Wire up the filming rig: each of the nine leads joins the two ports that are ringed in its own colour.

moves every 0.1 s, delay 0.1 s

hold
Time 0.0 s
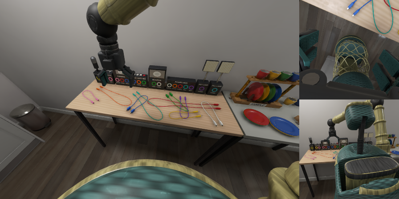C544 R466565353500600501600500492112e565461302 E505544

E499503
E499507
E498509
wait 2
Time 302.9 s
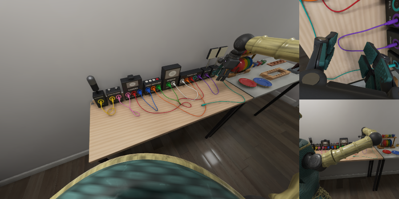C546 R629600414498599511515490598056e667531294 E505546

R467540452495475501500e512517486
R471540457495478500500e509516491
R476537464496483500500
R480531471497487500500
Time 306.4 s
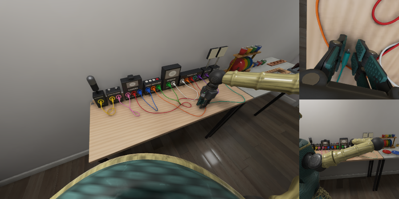C546 R598635378499600499465500594022e671539291 E505546

R513500505
R515500505e504506495
R514501505
R512502504
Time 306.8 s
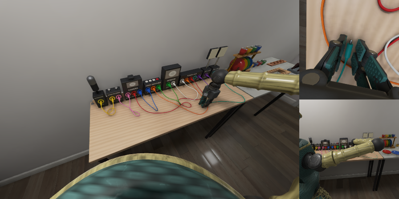C546 R604636381499600499465500594022e673541289 E505546

R508502503
R505503502
hold
hold
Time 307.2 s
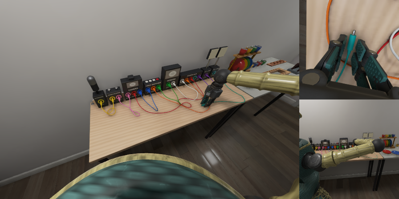C546 R608636382499600499466500594022e674542288 E505546

R501503500500500500478
hold
hold
hold
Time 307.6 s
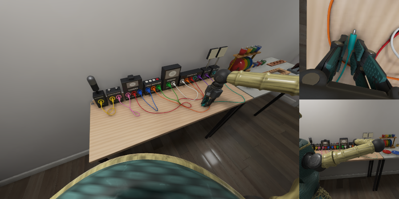C545 R608636382499600499466501594011e673542288 E505546

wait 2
R500501500
R500499500
R500494500
R499487500
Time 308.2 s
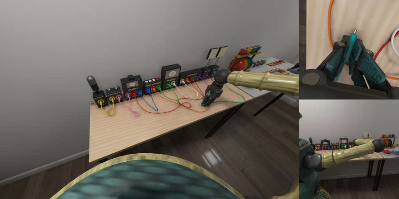C546 R608636382499600499466500594011e673542288 E505546

R499477500
R501470502501501500500e501494493
R504462505501503500500e501493492
R508457510501505501500e500490493
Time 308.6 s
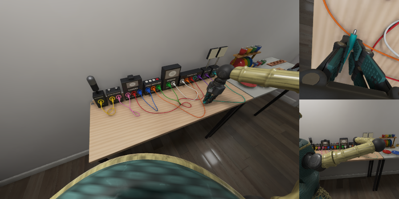C546 R608627382499600500466500594011e674540286 E505546

R513456516501508501500e498488496
R518458523502512500500e497488499
R524465530503516500500
R529473537504519500500
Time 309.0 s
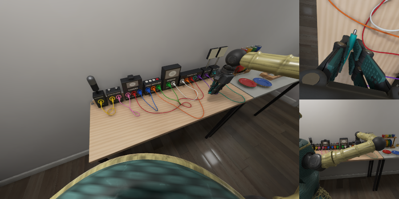C546 R614608389498600503478497598011e673535284 E505546

R533482542504522500500
R535489545504524500500e490495518
R536495546505525499500e489498521
R537499547505526499500e486496525
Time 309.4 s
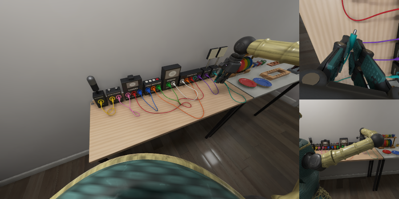C546 R628599407498600508510492599011e669531289 E505546

R537500547505526498500e484496528
R536501548504526498500e481498531
R535503547504526497500e478500535
R534506546504526497500e476503536
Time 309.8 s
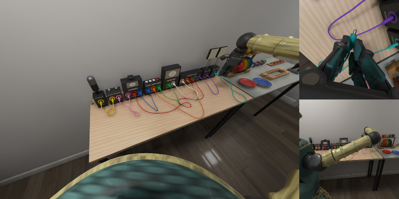C546 R645599428504599513547487587011e662530302 E505546

R531511543504525496500e475506537
R527516539504524496500e475510537
R521523533504522496500e477512533
R516528527503520496500e479516530
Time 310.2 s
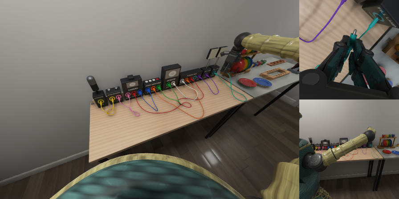C546 R658603446513598515575481563011e651533318 E505546

R510531521503516496500e484519525
R504531517502512497500e485517520
R500527513501508498500e486514517
R497521510501505498500e490512513
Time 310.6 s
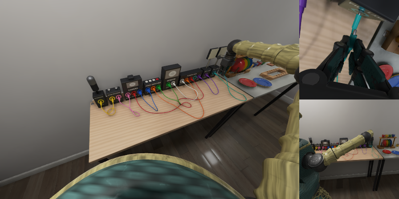C546 R664616456520597514588476542011e643540330 E505546

R496514508
R497508506501501499500
R497506506
R496506507
